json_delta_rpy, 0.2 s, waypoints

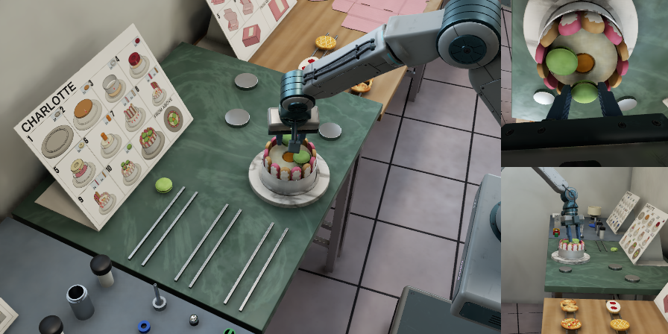R 615 -19 109, 15 -30 -94, 90 44 0, 39. Base. Camera 312 899 1065, 27 -62 -74, -92 -40 -1

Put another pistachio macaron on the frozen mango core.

{"arm": {"position": {"x": 0.1, "y": 0.1, "z": -13.1}}}
